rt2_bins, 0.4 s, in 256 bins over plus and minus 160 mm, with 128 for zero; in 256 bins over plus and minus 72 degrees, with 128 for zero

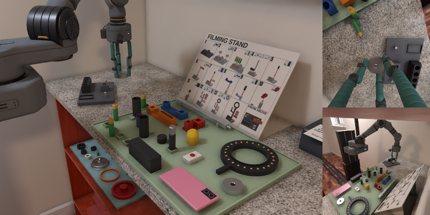R 539 260 990, 0 -1 -100, -95 -30 0, 47. Camera -2 -810 1386, 52 74 -43, 82 -57 -1

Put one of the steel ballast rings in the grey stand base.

0 117 209 112 128 128 129 174
